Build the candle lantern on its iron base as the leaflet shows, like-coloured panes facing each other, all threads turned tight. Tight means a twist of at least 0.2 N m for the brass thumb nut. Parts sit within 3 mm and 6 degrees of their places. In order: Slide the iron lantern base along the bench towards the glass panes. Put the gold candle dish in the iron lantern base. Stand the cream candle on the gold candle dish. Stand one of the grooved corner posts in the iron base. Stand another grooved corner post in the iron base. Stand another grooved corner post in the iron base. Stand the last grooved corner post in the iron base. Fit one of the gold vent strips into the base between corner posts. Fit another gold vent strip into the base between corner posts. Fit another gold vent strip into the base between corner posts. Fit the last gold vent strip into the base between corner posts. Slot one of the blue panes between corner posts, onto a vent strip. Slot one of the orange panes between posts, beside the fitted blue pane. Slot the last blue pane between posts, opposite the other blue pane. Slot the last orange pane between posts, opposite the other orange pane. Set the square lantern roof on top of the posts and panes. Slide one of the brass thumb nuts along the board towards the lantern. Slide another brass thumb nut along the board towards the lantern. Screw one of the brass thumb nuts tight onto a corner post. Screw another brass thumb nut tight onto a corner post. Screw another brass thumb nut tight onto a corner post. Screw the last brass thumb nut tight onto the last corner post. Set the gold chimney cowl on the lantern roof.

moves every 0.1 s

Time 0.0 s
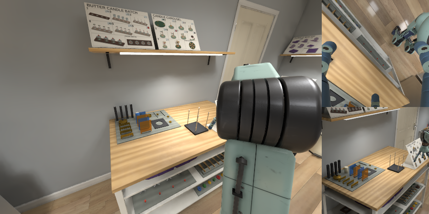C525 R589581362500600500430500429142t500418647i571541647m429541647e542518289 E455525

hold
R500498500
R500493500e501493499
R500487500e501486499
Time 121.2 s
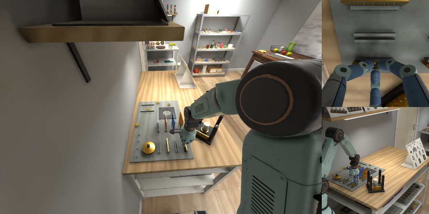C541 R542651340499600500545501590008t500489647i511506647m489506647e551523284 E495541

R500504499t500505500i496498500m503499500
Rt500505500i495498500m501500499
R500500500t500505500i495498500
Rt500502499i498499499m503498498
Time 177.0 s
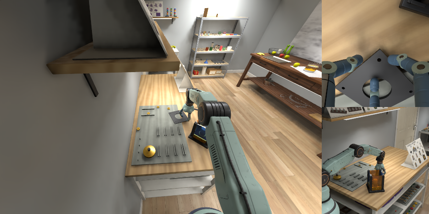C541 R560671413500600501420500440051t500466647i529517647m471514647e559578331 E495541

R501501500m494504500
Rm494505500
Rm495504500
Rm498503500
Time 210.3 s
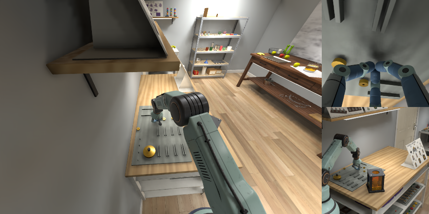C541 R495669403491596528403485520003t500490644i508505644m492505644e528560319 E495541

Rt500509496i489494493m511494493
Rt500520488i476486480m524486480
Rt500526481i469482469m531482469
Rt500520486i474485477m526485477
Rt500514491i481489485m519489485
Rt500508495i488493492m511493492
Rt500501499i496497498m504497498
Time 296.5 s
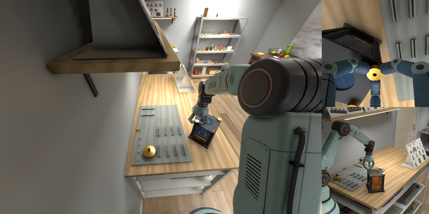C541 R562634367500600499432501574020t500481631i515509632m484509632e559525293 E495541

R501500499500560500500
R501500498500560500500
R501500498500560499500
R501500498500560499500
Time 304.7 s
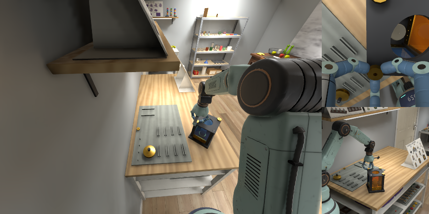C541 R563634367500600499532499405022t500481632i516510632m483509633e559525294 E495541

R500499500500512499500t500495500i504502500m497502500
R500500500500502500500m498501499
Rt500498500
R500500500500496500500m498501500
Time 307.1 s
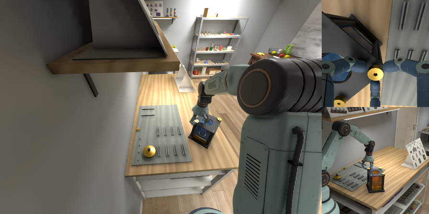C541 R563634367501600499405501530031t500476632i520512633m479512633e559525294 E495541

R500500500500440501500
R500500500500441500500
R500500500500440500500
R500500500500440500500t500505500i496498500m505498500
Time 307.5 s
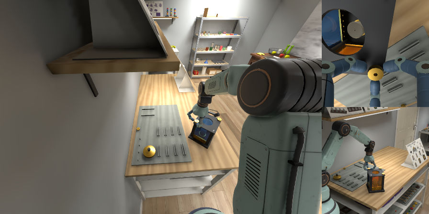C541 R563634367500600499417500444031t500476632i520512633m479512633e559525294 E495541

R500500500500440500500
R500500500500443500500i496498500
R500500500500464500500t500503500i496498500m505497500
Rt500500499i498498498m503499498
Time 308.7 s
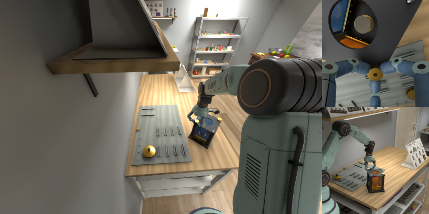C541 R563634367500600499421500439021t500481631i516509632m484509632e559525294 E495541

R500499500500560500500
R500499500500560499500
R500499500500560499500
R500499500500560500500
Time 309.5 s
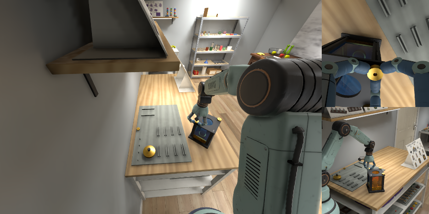C541 R563634367501600499457501590021t500481632i516508632m485509632e559525294 E495541

R500499500500560500500
R500499500500561500500
R500499500500559500500
R500499500501560500500
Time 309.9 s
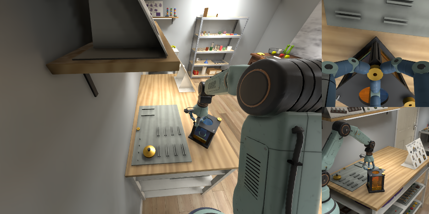C541 R563634367500600499544501590021t500481632i516508632m485509632e559525294 E495541

R500499500501561499500
R500499500500561499500
R499499500500560500500
R499499500500560500500
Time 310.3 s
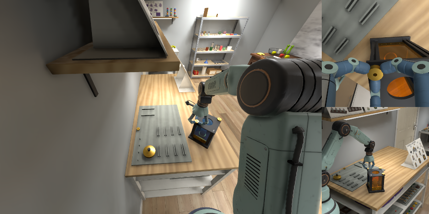C541 R563634367500600499598500521021t500481631i516508632m484509632e559525294 E495541

R500499500500560499500
R500499500500560499500
R500499500501560499500
R500499500501560500500t500504497i492497495m507496495
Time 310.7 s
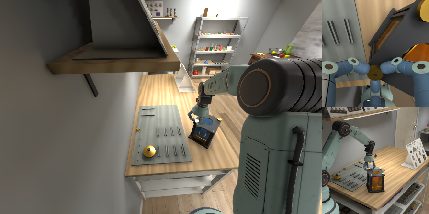C541 R563634367500600499576499435021t500481631i516508632m484509632e559525294 E495541

R500498501500560500500t500501499i497499498m503498498
R500499501500555499500t500499500i501500500m499500500
R500499500500535499500t500497500i503501500m498502500
R500499500500513500500t500496500i503502500m497502500
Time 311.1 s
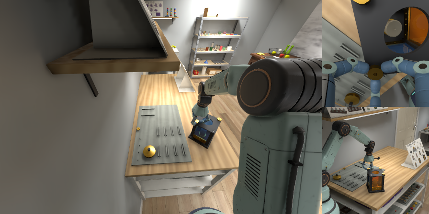C541 R563634367500600499523499403025t500479632i518509632m482510633e559525294 E495541

hold
hold
R500500500500474500500i501501500m498501500
R500500500500449500500t500499501i501501500
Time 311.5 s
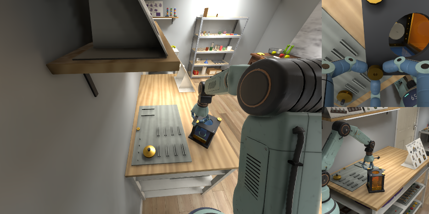C541 R563634367500600499546499411030t500477632i520511632m480512633e559525294 E495541

R500500500500441500500
R500500500500440501500
R500500500499441501500
R500500500499441500500
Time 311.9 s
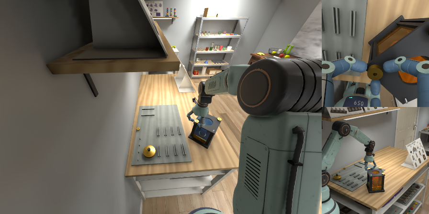C541 R563634367500600499598499481032t500476632i521512632m479512633e559525294 E495541

R500501500500441500500
R500500500500440501500
R500500500500440501500
R500500500500440500500
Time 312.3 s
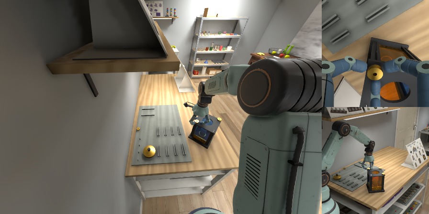C541 R563634367500600499576500564032t500476632i521512632m479512633e559525294 E495541

R500500500500440500500
R500500500499440500500
R500500500499440500500
R500500500499440501500
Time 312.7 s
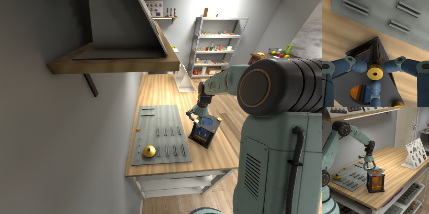C541 R563634367501600499497501600032t500476632i521512632m479512633e559525294 E495541

R500500500500439501500
R500500500500440500500
R500500500500441500500
R500500500499441500500
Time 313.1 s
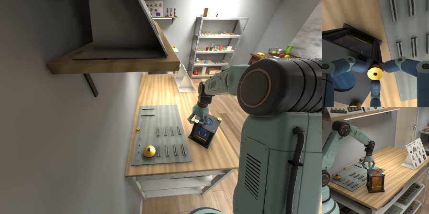C541 R563634367500600499419501559032t500476632i521512632m479512633e559525294 E495541

R500500500499441500500
R500500500500440501500
R500500500500440501500
R500500500500440500500
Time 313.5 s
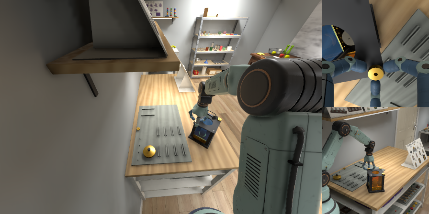C541 R563634367500600499403500474032t500476632i521512632m479512633e559525294 E495541

R500500500500440500500
R500500500500440500500t500506500i496498500m505497500
R500500500500441500500
R500500500500445500500i496498500
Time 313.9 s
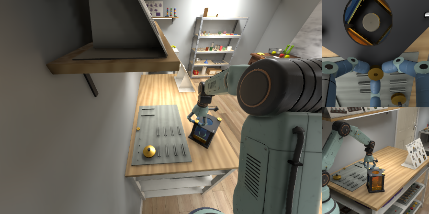C541 R563634367501600499459500409024t500481633i518510633m482510633e559525294 E495541

R500500500500464500500t500503500i496498500m505497499
Rt500500499i498499499m503499498
Rt500503497i494496496m508497495
R500500499500500500500t500505496i491494494m511495493
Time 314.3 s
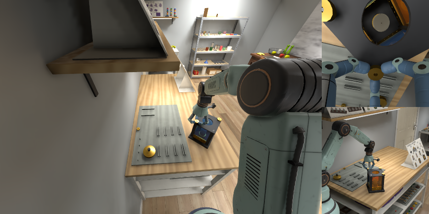C541 R563634367501600499479500402022t500481632i516510632m483509633e559525294 E495541

Rt500504498i493496496m509497495
R500499500500504500500
R500499500500525500500i494497496
R500500500500547500500
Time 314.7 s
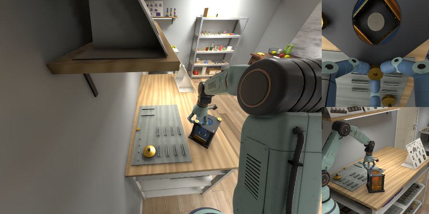C541 R563634367501600499455500411021t500482632i517508632m484509632e559525294 E495541

R500500500500557500500t500504497i493497495m508496495
R500499500500560500500t500505497i491497495m508495495
R500499500500560500500i490496494m509494494
R500499500500561499500t500506497
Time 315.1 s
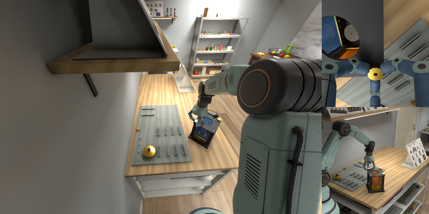C541 R563634367500600499402500479021t500482632i517508632m484509632e559525294 E495541

R500499500500561499500
R500499500501560500500i490496494
R500499500501560500500
R500499500500559500500
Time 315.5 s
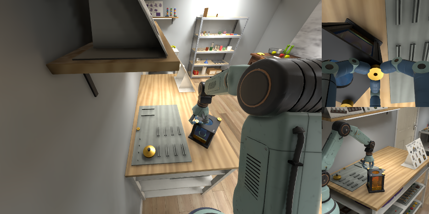C541 R563634367500600499423501563020t500482632i517508632m484509632e559525294 E495541

R500499500500559500500
R500499500500560499500
R500499500500559499500
R500499500500561500500
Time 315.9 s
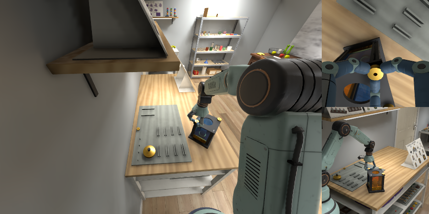C541 R563634367501600499501501600020t500482632i517508632m484508632e559525294 E495541

R500499500501561500500
R500499500501561500500
R500499500500561500500
R500499500500560500500
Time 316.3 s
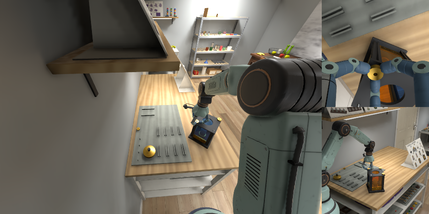C541 R563634367500600499579501561020t500482632i517508632m484508632e559525294 E495541

R500499500500560499500t500506496i489497494m510495493
R500499500500560499500
R500499500500559500500
R500499500501560500500
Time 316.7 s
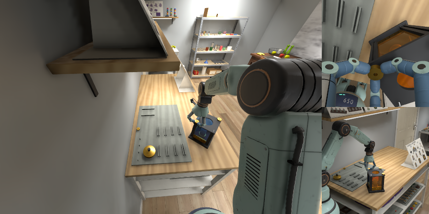C541 R563634367500600499597500476020t500482632i516509632m484509632e559525294 E495541

R500499500500559499500
R500499500500561499500t500504497i492497495m508496495
R500499500500560499500t500501499i497499498m503498498
R500499500500555500500t500499500i501500500m499500500
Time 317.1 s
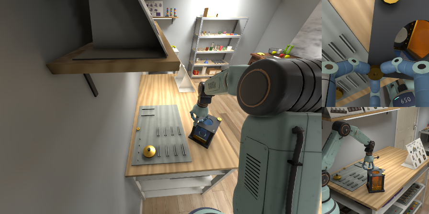C541 R563634367500600499542499409022t500481632i517509632m484509633e559525294 E495541

R500499500500534500500t500497500i503502500m497501500
R500499500500513500500t500496500i503502500m496502500
hold
Rm498502500
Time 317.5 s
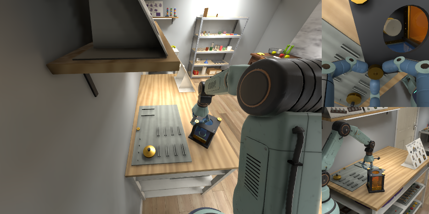C541 R563634367500600499522499402029t500477632i520510632m480511633e559525294 E495541

R500500500500495500500i501501500
R500500500500476500500t500499501
R500500500500456500500
R500500500500447500500
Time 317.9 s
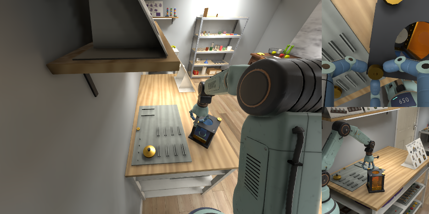C541 R563634367500600499561499421031t500476633i521511632m479512633e559525294 E495541

R500500500500444500500i500501500
R500500500500444501500
R500500500500444501500
R501500500500444500500
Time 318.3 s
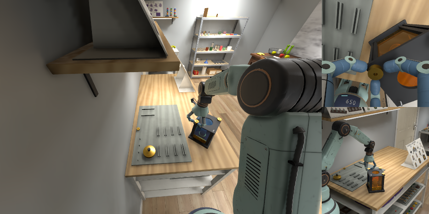C541 R563634367500600499600500493032t500476633i521512632m479512633e559525294 E495541

R500500500499444500500
R500500500499444500500
R500501500500445501500
R500500500500445501500
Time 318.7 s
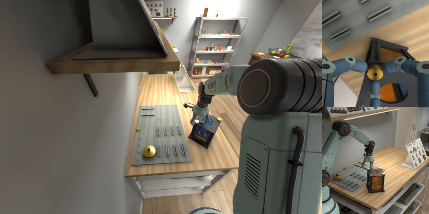C541 R563634367500600499572500570032t500476633i521512632m479512633e559525294 E495541

R500500500500445500500
R500500500500445500500
R500500500499444500500
R500500500499444500500
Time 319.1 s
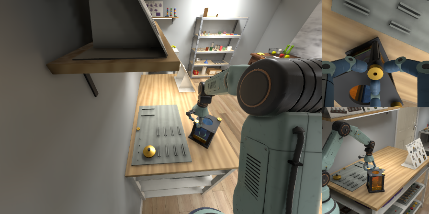C541 R563634367501600499497501600032t500476633i521512632m479512633e559525294 E495541

R500500500500445501500
R500500500500444501500
R500500500500444500500
R500500500500444500500
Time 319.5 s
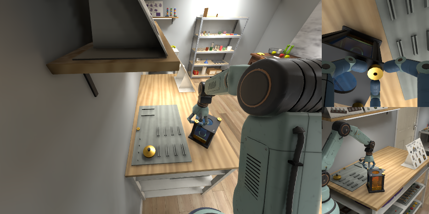C541 R563634367500600499424501564032t500476633i521512632m479512633e559525294 E495541

R500500500500444500500
R500500500499445500500
R500500500499444500500
R500500500500445500500
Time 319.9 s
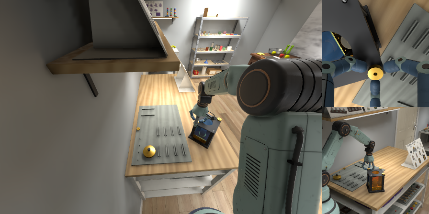C541 R563634367500600499401500487032t500476633i521512632m479512633e559525294 E495541

R500500500500444500500
R500500500500443500500
R500500500500444501500t500505500i496498500m505498500
R500500500500446501500
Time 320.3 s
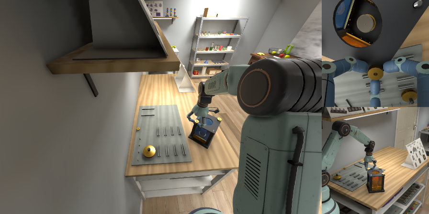C541 R563634367500600499443499418028t500479633i519511632m481511633e559525294 E495541

R500500500500448500500t500505500i496498500m505497500
R500500500500467500500t500504500i496497500m505497500
Rt500499500i500499500m501499499
R500500500500498500500t500504496i493495495m508496494
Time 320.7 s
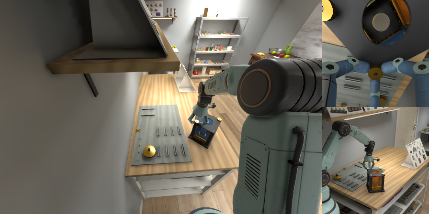C541 R563634367500600499480499402023t500480633i517510633m483509634e559525294 E495541

Rt500509493i487491490m515493489
R500500500500504500500t500513491i483489486m519491485
R500499500500525500500m518491487
R501499500500548500500t500511493i484490488
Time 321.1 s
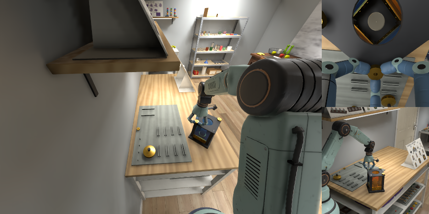C541 R563634367500600499455499410019t500482631i516509631m486509632e559525294 E495541

R501499500500558500500m516491488
R501499500500559499500
R501499500500560499500
R501499500500560500500
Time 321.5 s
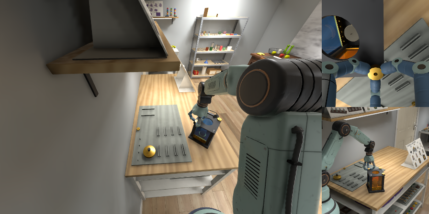C541 R563634367501600499402500479019t500482631i516509631m485509632e559525294 E495541

R500499499501560500500
R500499499500560499500
R500499499500559500500
R500499499500560500500
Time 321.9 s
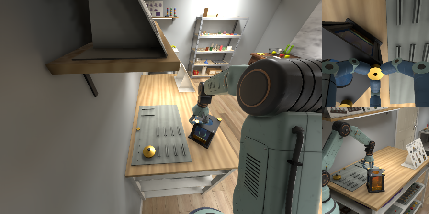C541 R563634367500600499422501563019t500482631i516509631m485508632e559525294 E495541

R500499499500560500500
R500499500500560499500
R500498500501560499500
R499498500501559500500
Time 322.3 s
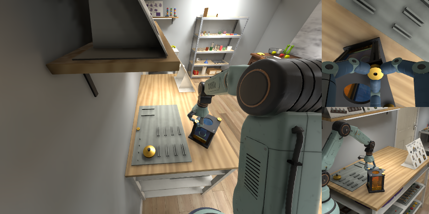C541 R563634367501600499502501600019t500482632i516509631m485508632e559525294 E495541

R499499500501559500500
R499499500500558500500
R499498500500551500500
R500499500500541499500
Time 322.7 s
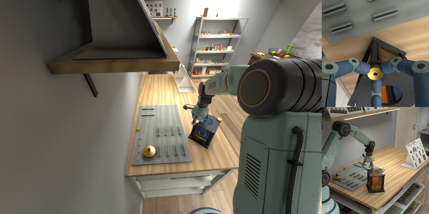C541 R563634367500600499573501569020t500482631i517507631m487510632e559525294 E495541

R499499500500537499500m514488488
R499498501500535500500i482494488
R499498501500536500500
R500499501501534499500
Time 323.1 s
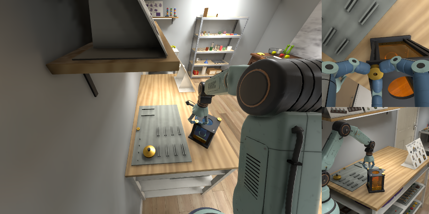C541 R563635367500600499597500523020t500482631i517505631m487512632e559525294 E495541

R500499501501522499500i481496488m513485488
R500498501500508500500
hold
Ri480498488m512484488
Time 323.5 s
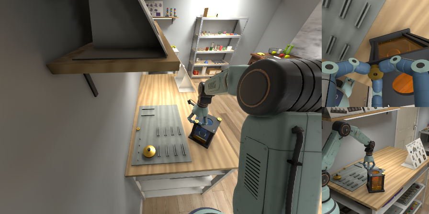C541 R563634367500600499599500510020t500482631i517505631m487511632e559525294 E495541

R500499501501502500500
R500499501501511500500
R500498500500521500500i480499488m512483487
R500498500500526500500
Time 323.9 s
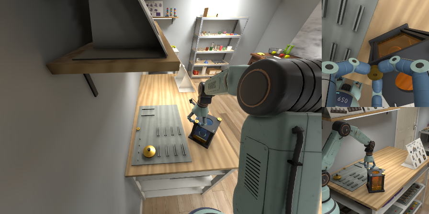C541 R563634367500600499599500490019t500482631i517504631m486512632e559525294 E495541

R500499500500527500500i480501488m512482487
R500498499500528500500
R500498499500526500500i480502488m512481486
R500499499500517499500
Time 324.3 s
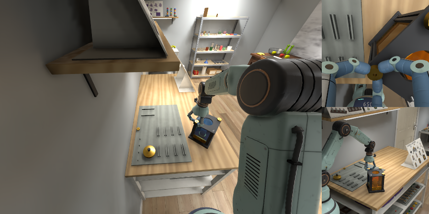C541 R563634367500600499589499454019t500482631i516505631m486512632e559525294 E495541

Ri480502488m511480486
hold
hold
R499497500t500506497i490499495m507490494
Rt500501500i500499500m501500500
